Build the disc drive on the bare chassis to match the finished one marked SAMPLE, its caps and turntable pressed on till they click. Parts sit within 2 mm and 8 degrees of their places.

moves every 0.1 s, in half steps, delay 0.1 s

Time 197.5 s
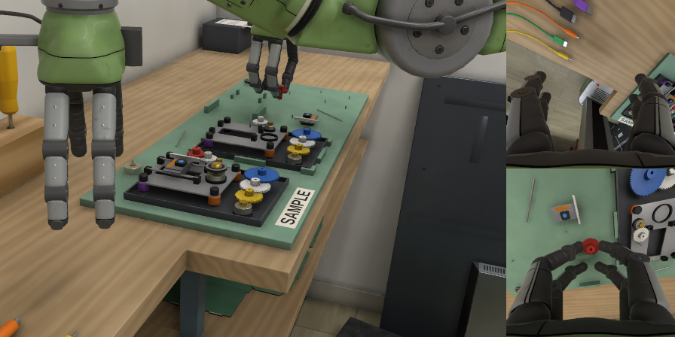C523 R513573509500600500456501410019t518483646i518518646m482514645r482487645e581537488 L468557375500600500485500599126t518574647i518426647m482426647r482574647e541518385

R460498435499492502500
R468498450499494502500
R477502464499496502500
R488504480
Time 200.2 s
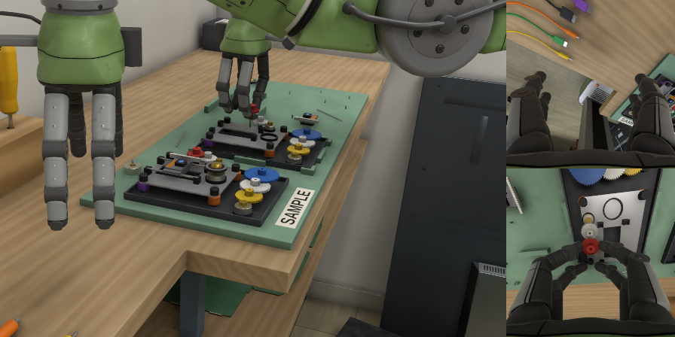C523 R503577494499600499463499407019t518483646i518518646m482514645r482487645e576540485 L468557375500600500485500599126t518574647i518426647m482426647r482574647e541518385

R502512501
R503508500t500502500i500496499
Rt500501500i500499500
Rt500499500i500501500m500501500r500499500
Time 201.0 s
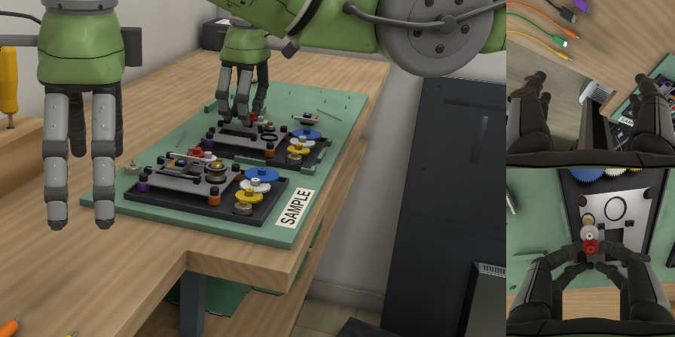C523 R502580494499600499463499407023t518481647i518520646m482516645r482485645e576541485 L468557375500600500485500599126t518574647i518426647m482426647r482574647e541518385

Rt500498500i500501500m500504501r500495501
R502496501t500503500i500497500m500500502r500499502
R502478501t500505500i500495500m500498501r500502501
R497460498m500496501r500503501
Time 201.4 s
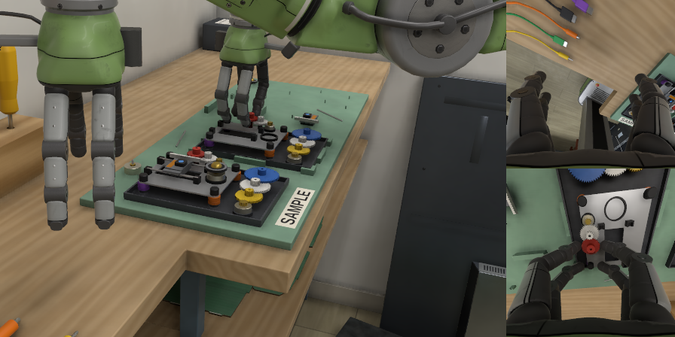C523 R502579494499600499463499407024t518480647i518521646m482519647r482481646e576540485 L468557375500600500485500599126t518574647i518426647m482426647r482574647e541518385

R473464479500494503500t500504500i500495500m500497500r500503500
R447478461502486504500t500503499i500495499m500495499r500505499
R432490451503484505500t500501500i500498500m500499500r500501500
R427496447502484507500
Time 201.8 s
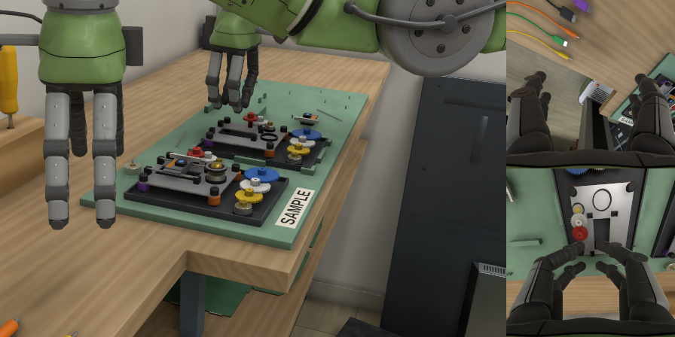C523 R494573488497600500469499405013t518485646i518515646m482514646r482486646e567536483 L469557375500600500485500599126t518574647i518426647m482426647r482574647e541518385

R428502446502484507500
R431506448501484508500m500501500
R441518456501484508500
R455530464501486508500
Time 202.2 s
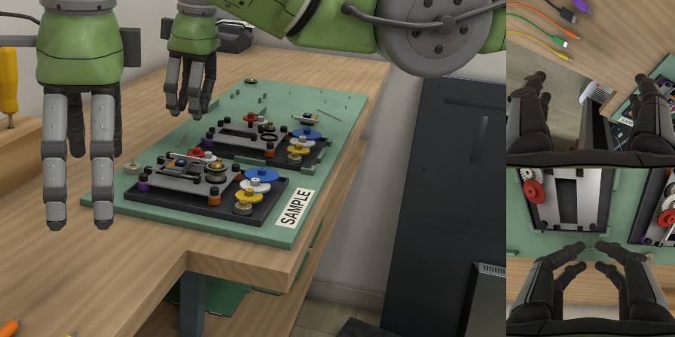C523 R478574477493600501481500402014t518485647i518515646m482514647r482485646e556532478 L468557375500600500485500599126t518574647i518426647m482426647r482574647e541518385

R473536479499490507500
R489534491499494504500
R498522499
hold
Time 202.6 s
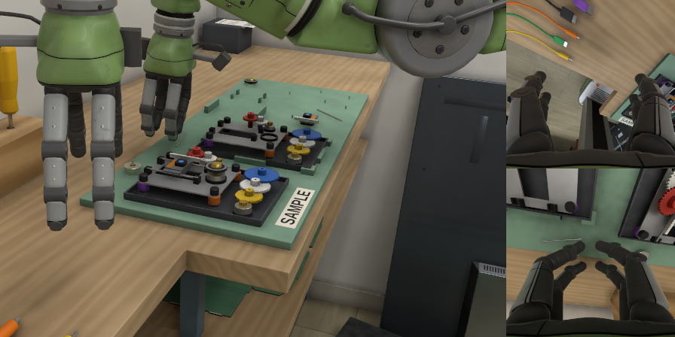C523 R472582473491600501487500401014t518485647i518515646m482515647r482485646e554532477 L468557375500600500485500599126t518574647i518426647m482426647r482574647e541518385

R504500501500500503500
R504498501
hold
hold
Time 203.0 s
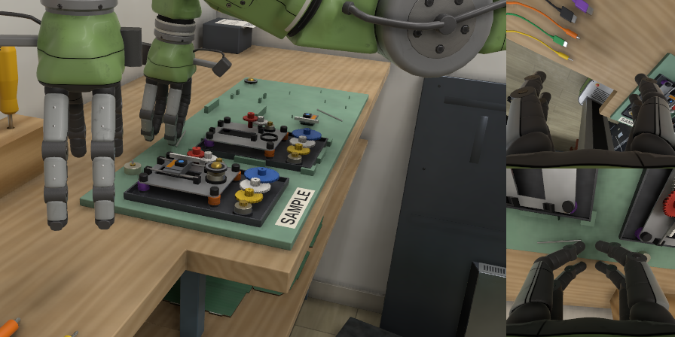C523 R472582473489599502487500401014t518485647i518515646m482515647r482485646e555533477 L468557375500600500485500599126t518574647i518426647m482426647r482574647e541518385

hold
Rt500505500i500495500m500495500r500505500
hold
Rt500505500m500495500r500505500
Rt500505500i500495500m500495500r500505500
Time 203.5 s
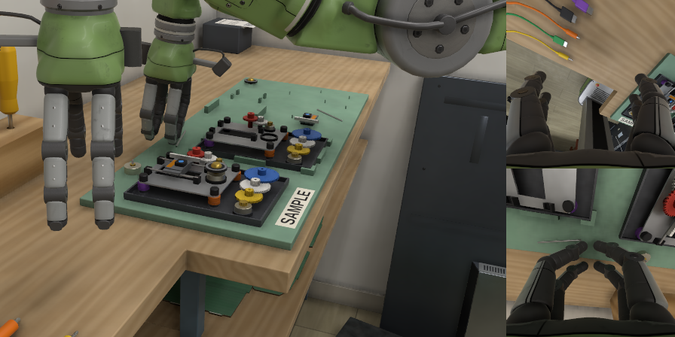C523 R472582473489599501487500401005t518490647i518511646m482511647r482489647e555533477 L468557375500600500485500599126t518574647i518426647m482426647r482574647e541518385

Rt500505500i500495500m500495500r500505500
Rt500505500i500495500m500495500r500505500
R502502501t500501499i500498499m500497499r500502499
R503510502t500506497i500491496m500491496r500509496
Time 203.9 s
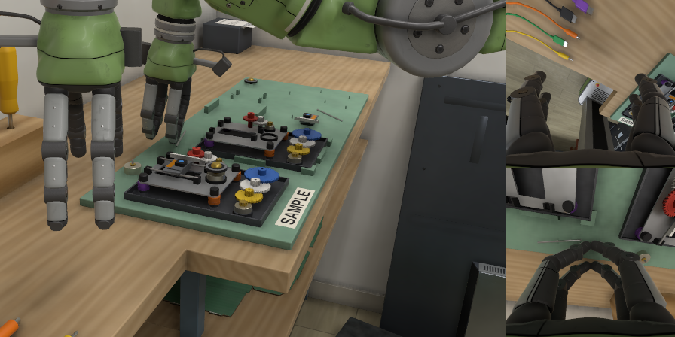C523 R472583473489599501487500401000t518494647i518507647m482507647r482493647e555533477 L468557375500600500485500599126t518574647i518426647m482426647r482574647e541518385

R504514501t500507497i500490496m500490496r500509496
R504512501t500505498i500493497m500493497r500508497
R503506500t500504499i500495498m500495498r500506498
R502504501
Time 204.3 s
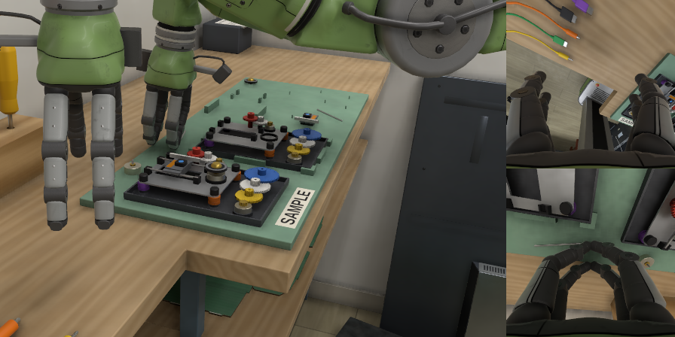C523 R472585473490599501487500401000t518494646i518507646m482506647r482494647e555534477 L468557375500600500485500599126t518574647i518426647m482426647r482574647e541518385

R502502504t500503499i500495498r500505498
R504500508
R504498511i500495498m500495498
R503498512
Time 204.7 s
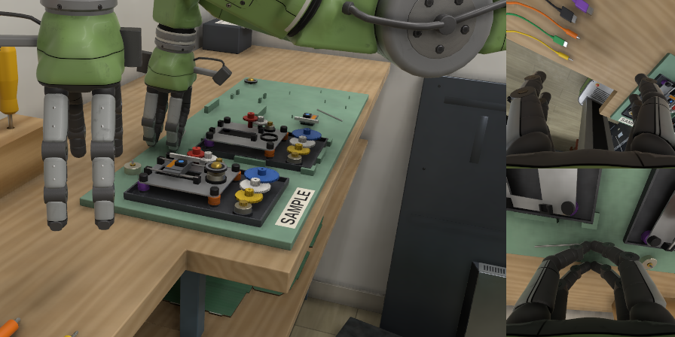C523 R472586474489599501487500401000t518494647i518507647m482506647r482494647e555534478 L468557375500600500485500599126t518574647i518426647m482426647r482574647e541518385

R504498514
R504500518i500496498m500496498r500504498
R504500521
R505500522t500502498
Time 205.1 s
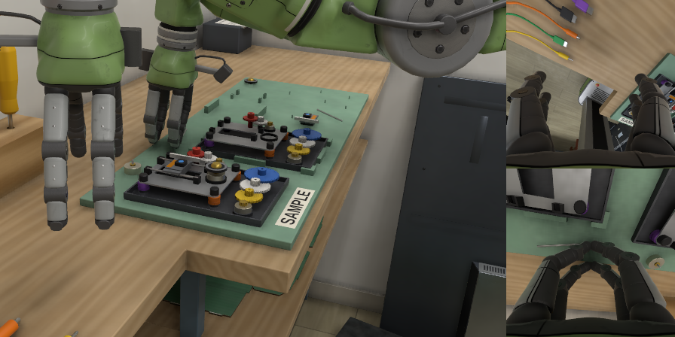C523 R472586478489599501487500401000t518495647i518507647m482506647r482493647e556534479 L468557375500600500485500599126t518574647i518426647m482426647r482574647e541518385

R505498522
R504498518
R503494512
R503488505
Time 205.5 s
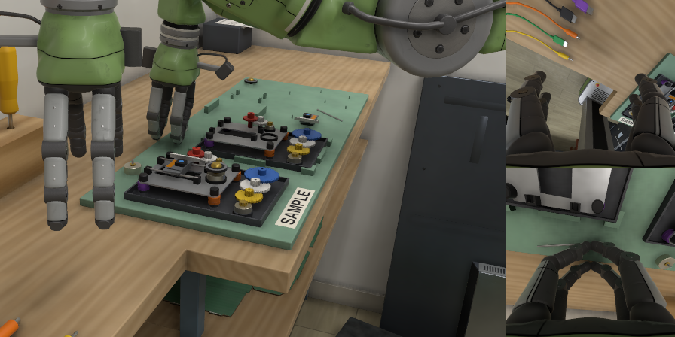C523 R473585481489599501487500401000t518494646i518507646m482506647r482493646e556534481 L468557375500600500485500599126t518574647i518426647m482426647r482574647e541518385

R502474501
R503460500
R503462500m500496498
R502480501
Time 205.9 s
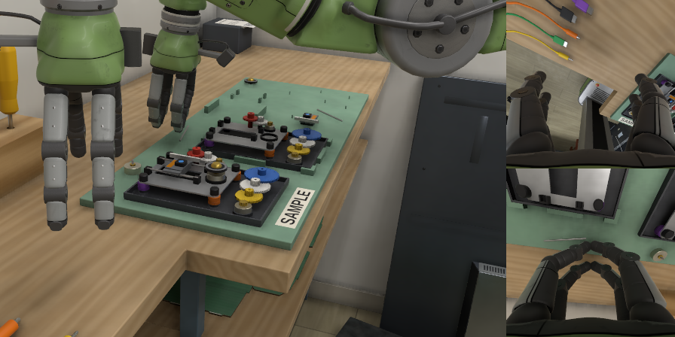C523 R473579481489599501487500401000t518494646i518507646m482506646r482493646e556533481 L468557375500600500485500599126t518574647i518426647m482426647r482574647e541518385

hold
hold
R507472508e492506501
R512452517e492502507
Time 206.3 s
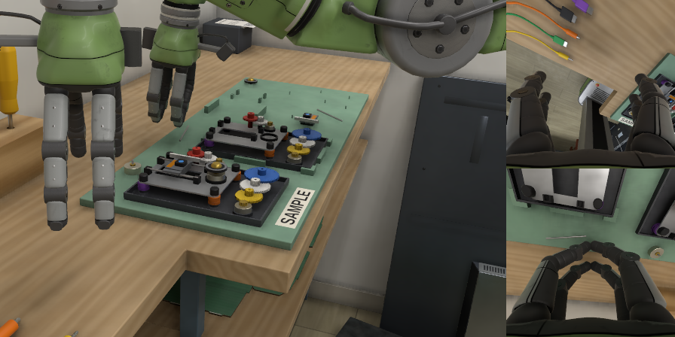C523 R473576482489599502487500401000t518494646i518507646m482506646r482494646e555533481 L468557375500600500485500599126t518574647i518426647m482426647r482574647e541519385

R523460536r500503498
R532480550
R524494537
R509498515m500497498
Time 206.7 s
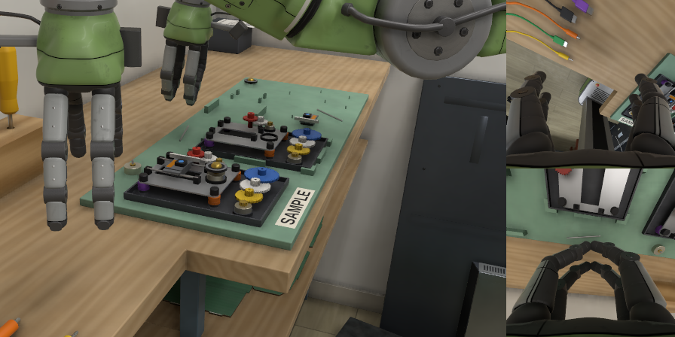C523 R478571490489599501487500401000t518494646i518507646m482506646r482493646e558534484 L468557375500600500485500599126t518574647i518426647m482426647r482574647e541519385

hold
hold
hold
hold
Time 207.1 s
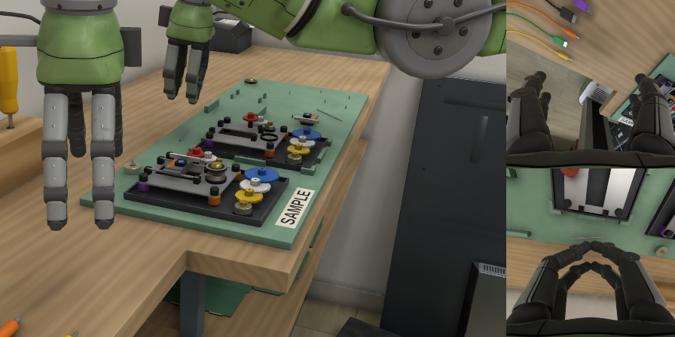C523 R478571490489599501487500401000t518494646i518507646m482506646r482493646e557534484 L468557375500600500485500599126t518574647i518426647m482426647r482574647e541519385

Rt500499500i500499500m500500501r500500501
Rt500486504i500517505m500517505r500483505
Rt500462507i500539507m500540507r500460507
Rt500441503i500561501m500561501r500439501
Rt500450498i500547498m500546498r500454498
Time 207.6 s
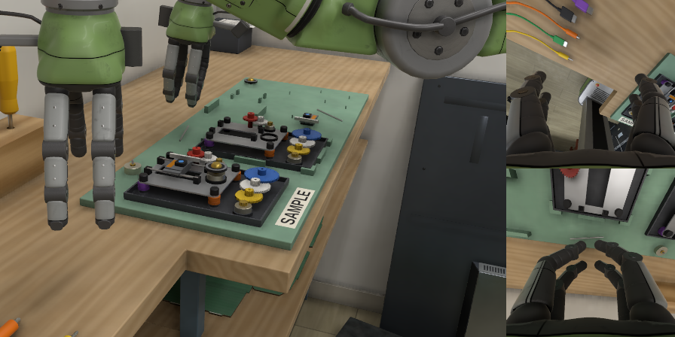C523 R478571490489599501487500401045t518469652i518530653m482530653r482469653e557534484 L468557375500600500485500599126t518574647i518426647m482426647r482574647e541519385

Ri500535493m500535493r500466493
Rt500485495i500516495m500516495
hold
Rr500497499
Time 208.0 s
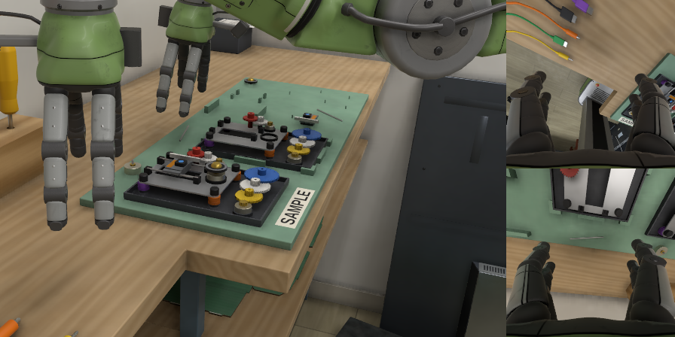C523 R478571490489599502487500401126t518427648i518573647m482573647r482427647e557534484 L468557375500600500485500599126t518574647i518426647m482426647r482574647e541519385

R502498504500508500500t500511500i500495500m500495500r500505500
R500502510498520499500t500513500i500489500m500489500r500512500
R498504516498530499500t500512500i500489500m500489500
R499506517500536497500t500508499i500490499m500490499r500510499
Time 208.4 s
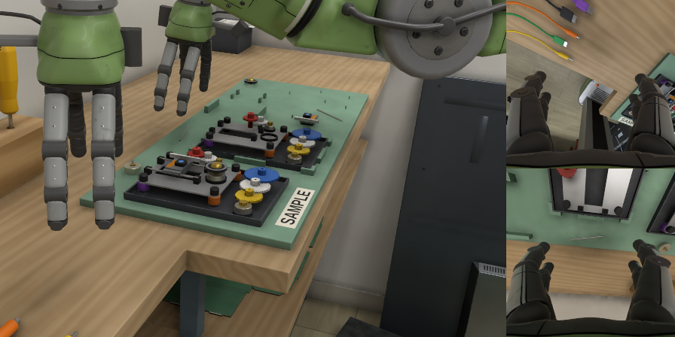C523 R478572491490600502477500403114t518436647i518566647m482566647r482434647e556534485 L468557375500600500485500599126t518574647i518426647m482426647r482574647e541519385

R499508517500538497500t500506499i500490499m500490499r500510499
R499510517498538499500t500505500i500489500m500489500r500511500
R499510517498538499500t500505500i500488500m500488500r500512500
R502510517498536499500t500506500i500488499m500487499r500513499
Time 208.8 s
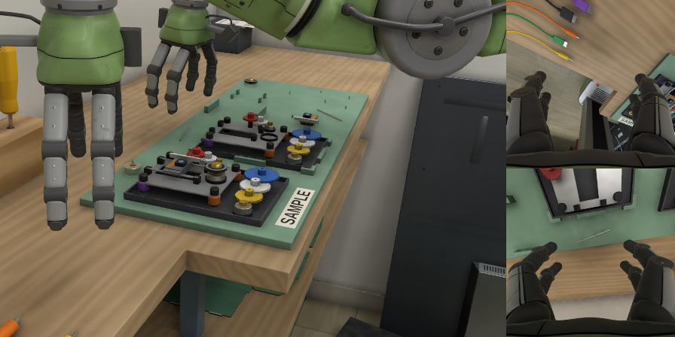C523 R477574495493600504450500413094t518443647i518554647m482554647r482446647e555533486 L468557375500600500485500599126t518574647i518426647m482426647r482574647e541519385

R502510517498536499500t500507500i500488495m500488495r500512495
R502510514498538499500t500508500i500488489m500488489r500512489
R501510511498538499500t500508499i500487485m500487485r500512485
R504514511498536499500t500509496i500489489m500489489r500511489
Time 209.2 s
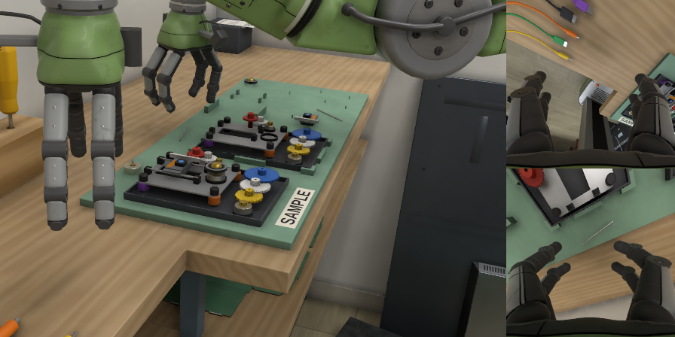C523 R477576498496600504427500431069t518452647i518537640m482537639r482463639e554533487 L468557375500600500485500599126t518574647i518426647m482426647r482574647e541519385

R504514511498536499500t500509492i500490494m500490494r500510494
R504514511498538499500t500509488i500490498m500490498r500510498
R505514509497538500500t500511487i500489499m500488499r500512499
R507514508497538500500t500510492i500488500m500488500r500512500
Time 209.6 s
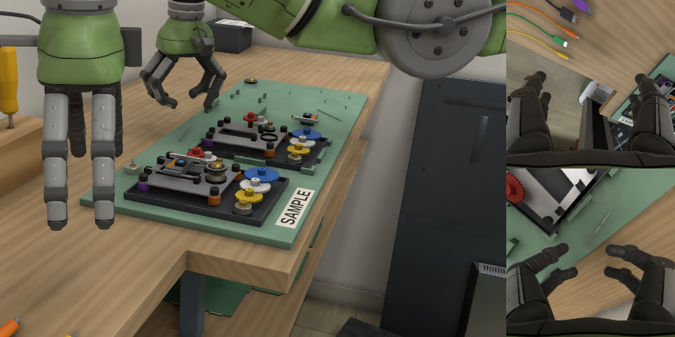C523 R477580501498600503411500455044t518464637i518525631m482525631r482475631e553534488 L468557375500600500485500599126t518574647i518426647m482426647r482574647e541519385

R506514505497536500500t500508496i500495500m500495500r500505500
R508514503497536500500t500506499i500495500m500495500r500505500
R508514503497536500500t500505500
R508516503497538500500t500507500
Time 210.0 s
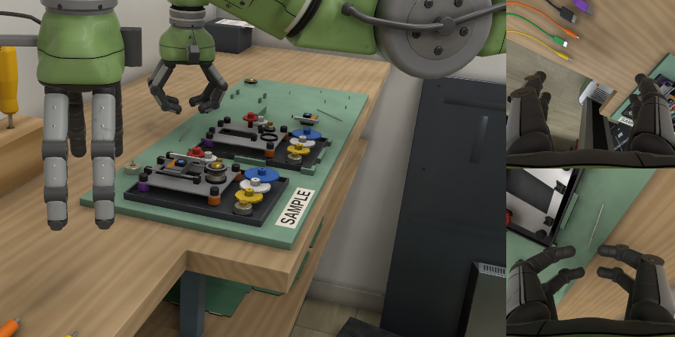C523 R478583501499600502402500481026t518475631i518516631m482516631r482484631e554535489 L468557375500600500485500599126t518574647i518426647m482426647r482574647e541519385

R508516503497536500500t500507500m500499500
R509518502497530500500t500507500i500499500
R507514501498522499500t500506500
R504506501500510500500t500501499i500497499m500497499r500503499
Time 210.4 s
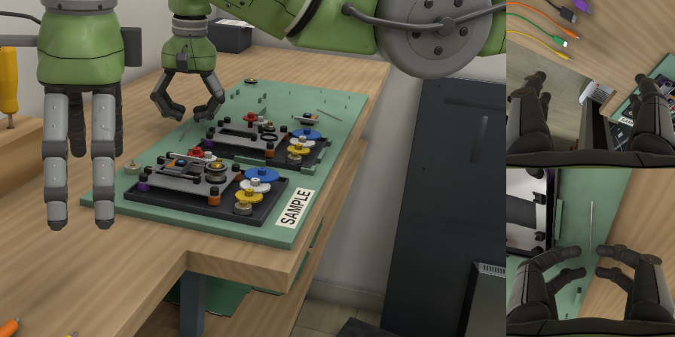C523 R479587502500600500400500506016t518483631i518515631m482514631r482486630e555536489 L468557375500600500485500599126t518574647i518426647m482426647r482574647e541519385

Rt500503498i500493497m500494497r500506497
Rt500501500i500501500m500501500r500499500
Ri500502501m500502501r500498501
R503502500
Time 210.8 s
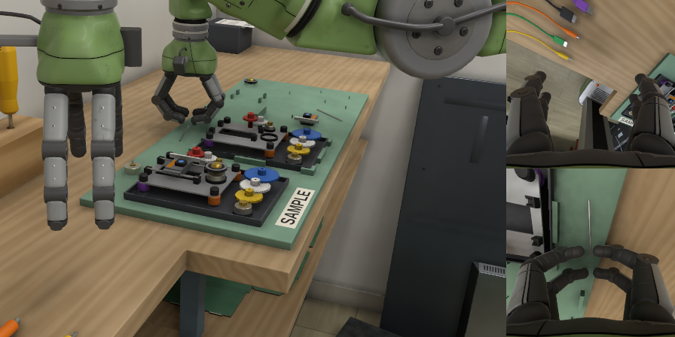C523 R479588502500600500400500509010t518486630i518512629m482512629r482488629e555536489 L468557375500600500485500599126t518574647i518426647m482426647r482574647e541519385

R502508501
R502510501
R502508501500502500500
R502506501
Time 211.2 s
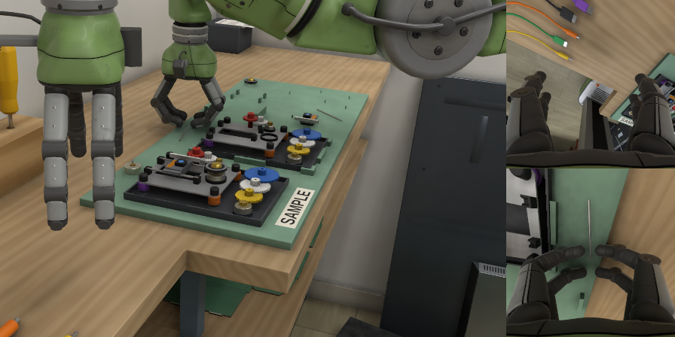C523 R479590502500600500400500509012t518486631i518514631m482514631r482486630e555536489 L468557375500600500485500599126t518574647i518426647m482426647r482574647e541519385

hold
R503500500
Rt500503500i500497500m500497500r500503500
Rt500506500i500495500m500495500r500505500
hold
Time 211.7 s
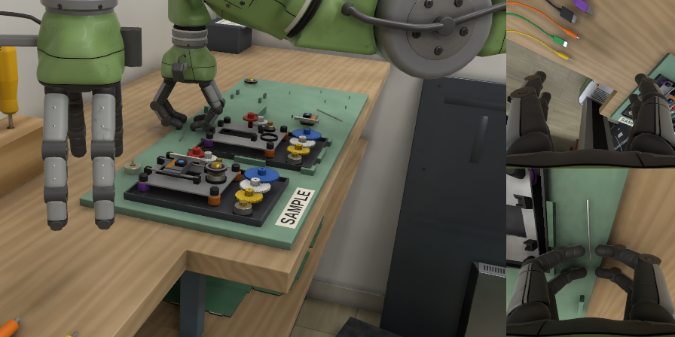C523 R479591502500600500400500510010t518487631i518513631m482513631r482487631e555536489 L468557375500600500485500599126t518574647i518426647m482426647r482574647e541519385

Rt500504500i500495500m500495500r500505500
Rt500504500i500495500m500495500r500505500
Ri500495500m500495500r500505500
Rt500504500
